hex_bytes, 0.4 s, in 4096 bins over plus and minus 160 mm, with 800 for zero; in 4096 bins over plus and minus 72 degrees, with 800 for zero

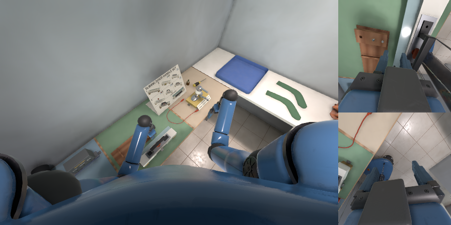R 341 716 406, 0 100 0, 100 0 10, 94. L -133 789 282, 1 100 0, 71 -1 -70, 35. Base. Camera 1684, 0 86 52, 100 0 0

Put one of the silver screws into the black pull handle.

8008008008008008000008165EEA437FF7F48009FA800800800
